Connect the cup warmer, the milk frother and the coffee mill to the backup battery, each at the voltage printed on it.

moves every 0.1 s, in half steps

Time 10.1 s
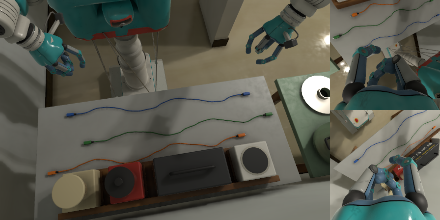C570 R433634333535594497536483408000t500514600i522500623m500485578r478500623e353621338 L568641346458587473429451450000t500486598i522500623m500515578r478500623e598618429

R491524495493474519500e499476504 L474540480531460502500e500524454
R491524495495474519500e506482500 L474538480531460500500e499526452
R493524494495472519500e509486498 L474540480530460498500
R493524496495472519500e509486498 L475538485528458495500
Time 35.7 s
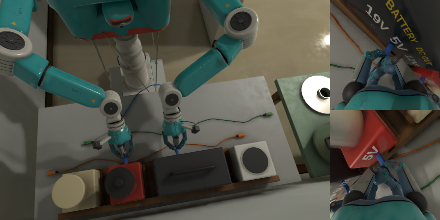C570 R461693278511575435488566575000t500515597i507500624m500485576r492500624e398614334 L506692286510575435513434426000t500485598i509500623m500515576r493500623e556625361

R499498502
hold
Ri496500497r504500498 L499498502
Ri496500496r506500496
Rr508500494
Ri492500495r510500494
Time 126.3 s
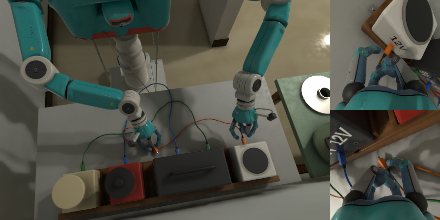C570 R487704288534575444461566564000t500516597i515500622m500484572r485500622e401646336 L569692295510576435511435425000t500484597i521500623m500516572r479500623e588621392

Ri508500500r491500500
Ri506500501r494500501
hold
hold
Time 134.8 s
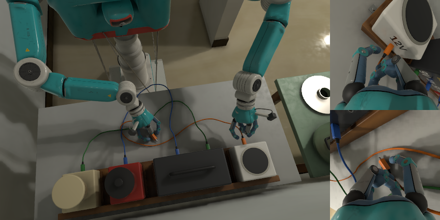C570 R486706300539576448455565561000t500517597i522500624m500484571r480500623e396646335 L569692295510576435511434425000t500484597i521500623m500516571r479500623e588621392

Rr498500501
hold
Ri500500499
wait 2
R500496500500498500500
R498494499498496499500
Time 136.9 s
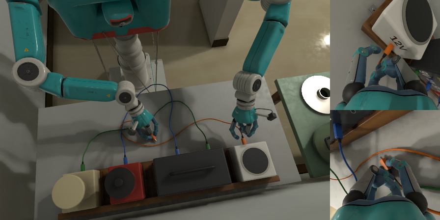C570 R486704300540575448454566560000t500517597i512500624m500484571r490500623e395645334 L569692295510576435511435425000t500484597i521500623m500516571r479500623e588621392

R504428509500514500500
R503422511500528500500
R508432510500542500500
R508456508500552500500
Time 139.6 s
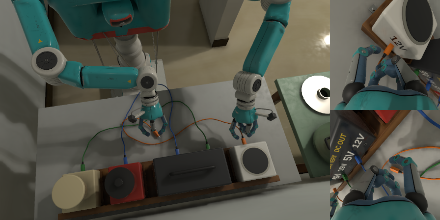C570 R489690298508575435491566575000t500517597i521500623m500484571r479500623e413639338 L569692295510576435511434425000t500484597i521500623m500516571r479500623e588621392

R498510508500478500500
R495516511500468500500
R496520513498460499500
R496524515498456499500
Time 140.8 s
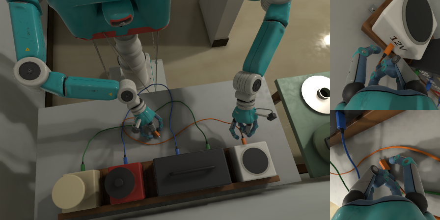C570 R489705303543575450450566557000t500517597i521500623m500484571r479500623e396645335 L569692295510576435511434425000t500484597i521500623m500516571r479500623e588621392

hold
hold
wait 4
Ri492500501r508500501
Ri491500500r509500500
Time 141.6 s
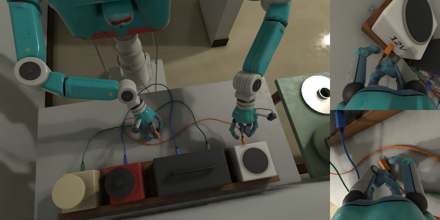C570 R489706303543575451450566557000t500517597i519500624m500484571r481500624e396646335 L569692295510576435511434425000t500484597i521500623m500516571r479500623e588621392

Ri490500499r510500499
Ri488500496r512500496
Ri488500496r512500496
Ri487500495r513500495
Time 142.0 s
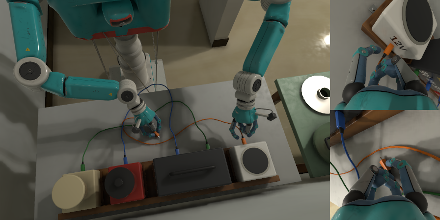C570 R489705303543575450450566557000t500517597i511500623m500484571r489500623e396646335 L569692295510576435511434425000t500484597i521500623m500516571r479500623e588621392

Ri487500494r513500494
hold
Ri487500493
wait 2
Ri484500490r516500490
hold
Ri484500491
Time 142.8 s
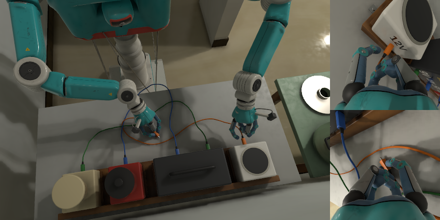C570 R489705303543575450450566557000t500517597i511500623m500484571r490500623e396645335 L569692295510576435511434425000t500484597i521500623m500517571r479500623e588621392

Rr516500491
hold
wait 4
R499474504
R498448506500502500500
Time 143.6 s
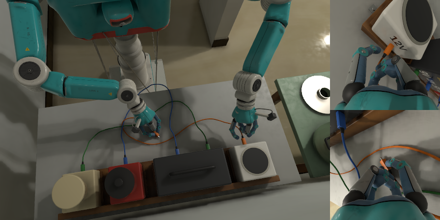C570 R489704303543575450450566557000t500516597i509500622m500484571r492500622e396644334 L569692295510576435511435425000t500483597i521500623m500516571r479500623e588621392

R498428506500514500500
R500422506500530500500
R501436502500544500500
R501458496500554500500
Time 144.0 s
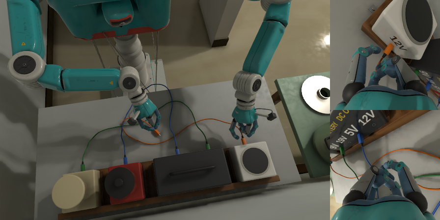C570 R488689303532575443463566566000t500516597i505500620m500484571r496500620e400637334 L569692295510576435511434425000t500484597i521500623m500516571r479500623e588621392

R501486488500552500500t500507488
R502504484500542500500
R503512482500528500500
R503512482498516499500
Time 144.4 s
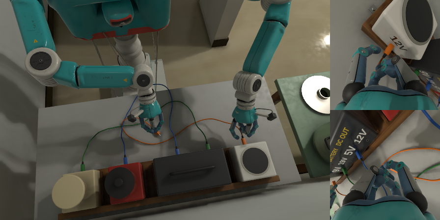C570 R488689299512576436486566574000t500517597i505500620m500484571r496500620e410638337 L569692295510576435511434425000t500484597i521500623m500516571r479500623e588621392

R501506490
R499500498500502500500
hold
hold
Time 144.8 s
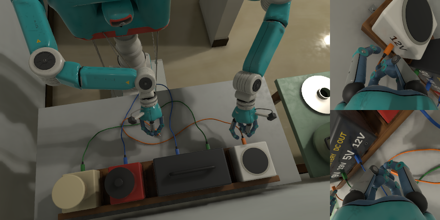C570 R488690298510575435488566574000t500516597i505500620m500484571r496500620e412638338 L569692295510576435511434425000t500484597i521500623m500516571r479500623e588621392

Rt500507488
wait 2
Rt500507488i507500503r492500503
Ri509500501r491500501
Ri509500501r491500501
Ri509500501r490500501
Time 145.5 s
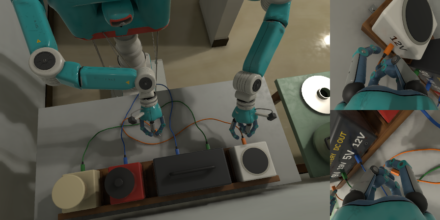C570 R488690298510575435488566574000t500517597i510500621m500484571r490500621e412638338 L569692295510576435511434425000t500483597i521500623m500516571r479500623e588621392

Ri510500502r489500502
hold
Rr495500501
hold
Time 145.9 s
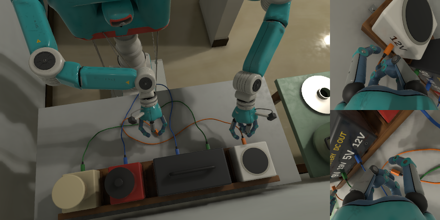C570 R488690298510575435488566574000t500517597i521500623m500484571r479500623e412638338 L569692295510576435511434425000t500484597i521500623m500516571r479500623e588621392

hold
R500502506500490500500
R499510510500478500500t500507488
R494516513500468500500
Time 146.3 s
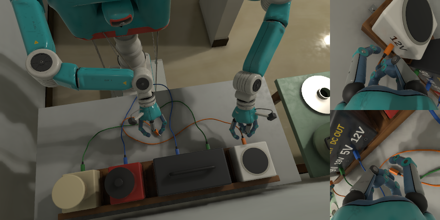C570 R488692299517575437480566573000t500517597i521500623m500484571r479500623e409639337 L569692295510576435511434425000t500484597i521500623m500516571r479500623e588621392

R495518517500460500500m500499507e454502485
R495520519500456500500e452504487
R495522519498458499500e455506490
R498526516498460499500
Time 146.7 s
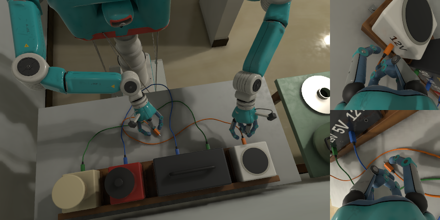C570 R488697303534575444461566564000t500517597i521500623m500484571r479500623e399640334 L569692295510576435511434425000t500483597i521500623m500516571r479500623e588622392

R500528515500462500500
R500528506502474501500
R502526501500486500500
R504520499
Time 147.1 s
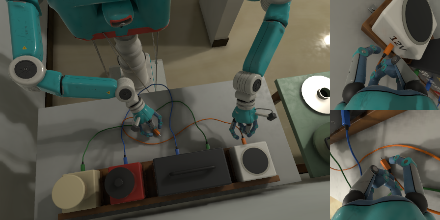C570 R488704304545575452448566554000t500517597i521500623m500484571r479500623e395642334 L569692295510576435511434425000t500484596i521500623m500516571r479500623e588622392

R504512499
R502504501
R500500500
hold
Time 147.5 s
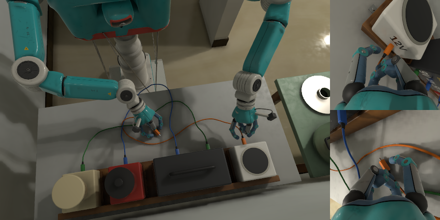C570 R489705304545575452448566554000t500517597i521500623m500484571r479500623e396644334 L569692295510576435511434425000t500483597i521500623m500516571r479500623e588622392

hold
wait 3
Ri491500500r508500501
Ri490500499r509500500
Ri490500499r510500499
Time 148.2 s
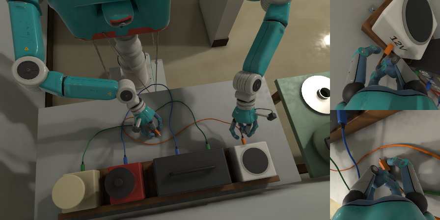C570 R489705304545575452448566555000t500517597i514500623m500484571r485500624e396644334 L569692295510576435511434425000t500484597i521500623m500516571r479500623e588622392

Ri488500496r512500496
Ri488500496r513500496
Ri487500495r513500495
Rr513500494
Ri488500494
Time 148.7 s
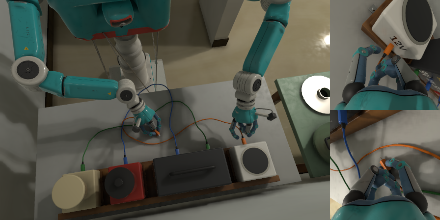C570 R489705304545575452448566554000t500517597i511500624m500484571r489500624e396644334 L569692295510576435511434425000t500483597i521500623m500517571r479500623e588622392

hold
hold
R498500499
R496500499
R495502496
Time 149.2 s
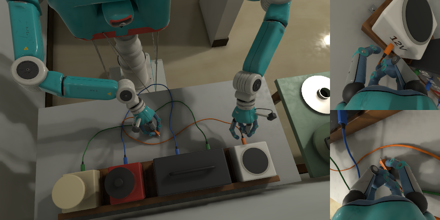C570 R489705304546575452448566554000t500517597i511500624m500484571r489500624e396644334 L569692295510576435511434425000t500484597i521500623m500516571r479500623e588622392

R495502496
R493502496
R493502494
hold
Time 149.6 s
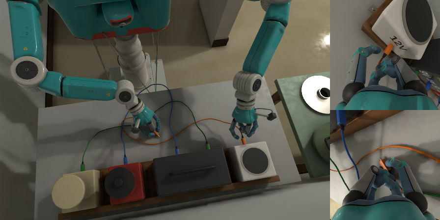C570 R488705303546575452448566554000t500517597i511500624m500484571r489500624e395644334 L569692295510576435511434425000t500483597i521500623m500516571r479500623e588622392

hold
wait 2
R496500499
hold
hold
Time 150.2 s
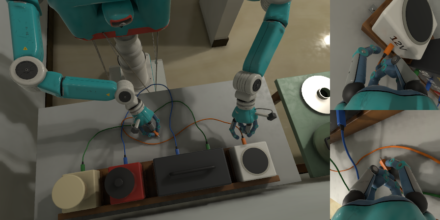C570 R488705303546575452448566554000t500517597i511500624m500484571r489500624e395644334 L569692295510576435511434425000t500484596i521500623m500516571r479500623e588622392

R498498499
R499496502
R499494502
R500494500
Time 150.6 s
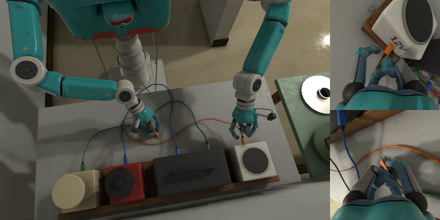C570 R488705303545575452448566555000t500517597i510500624m500484571r489500624e395643334 L569692295510576435511434425000t500483597i521500623m500516571r479500623e588622392

R500494500
Ri491500495r509500496
hold
hold
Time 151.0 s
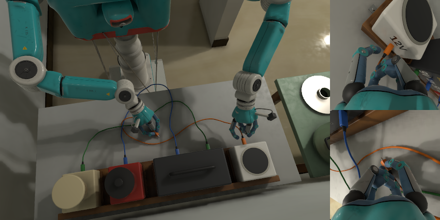C570 R488704303545575452448566555000t500517597i509500623m500484571r491500623e395643334 L569692295510576435511434425000t500484596i521500623m500516571r479500623e588622392

hold
Rr508500495
hold
hold
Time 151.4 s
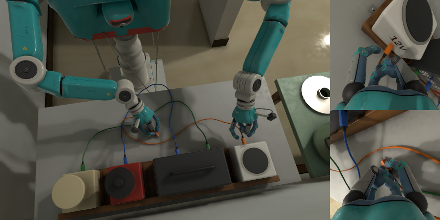C570 R488704303545575452448566555000t500517597i509500623m500484571r491500623e395643334 L569692295510576435511434425000t500483597i521500623m500516571r479500623e588622392

Ri508500500r492500500
hold
Ri508500500r492500500
Ri508500499r492500499
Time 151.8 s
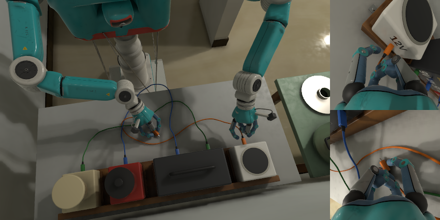C570 R488705303545575452448566555000t500517597i516500622m500484571r484500622e395643334 L569692295510576435511434425000t500483597i521500623m500517570r479500623e588622392

Ri508500500m500499507r491500500
Ri506500501r494500501
Ri503500501r497500501
Ri501500501r500500501
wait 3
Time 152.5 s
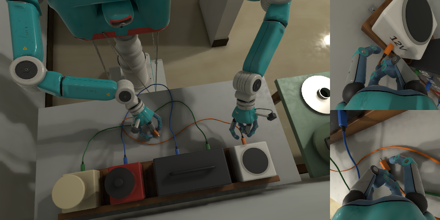C570 R488705303545575452448566555000t500517597i522500623m500484571r478500623e395643334 L569692295510576435511434425000t500483597i521500623m500516571r479500623e588622392

R495498509
R489500518500502500500
R486502519
R489502518500502500500
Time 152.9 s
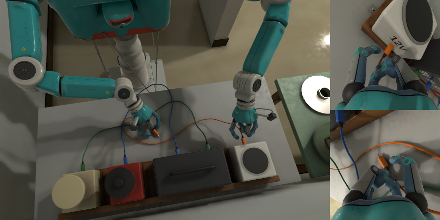C570 R486705305545575452449566555000t500517597i522500623m500484571r478500623e393644334 L569692295510576435511434425000t500483597i521500623m500517570r479500623e588622392

R492500512
hold
hold
hold
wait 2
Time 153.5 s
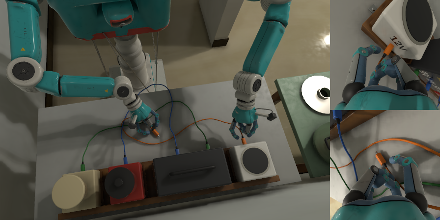C570 R485706307544575452449566555000t500517597i522500623m500484571r478500623e392644334 L569692295510576435511434425000t500483597i521500623m500516571r479500623e588622392

hold
R505498495
R511498489
R512500487500502500500
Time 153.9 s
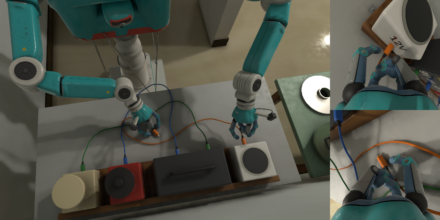C570 R487706305544575452449566555000t500517597i522500623m500484571r478500623e394644334 L569692295510576435511434425000t500484597i521500623m500516570r479500623e588622392

R510502488
R506502493
R502504499
R502504499i500500501r499500501
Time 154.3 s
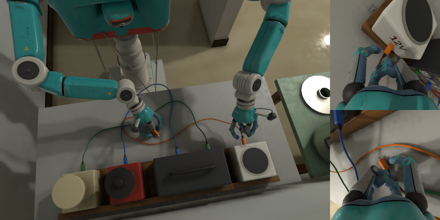C570 R488706304544575451450566556000t500517597i521500623m500484571r479500623e396644334 L569692295510575435511434425000t500484597i521500623m500516571r479500623e588622392

Rr499500502
Ri501500502r498500503
hold
Ri502500501r495500502
R500506500
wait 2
R496500505
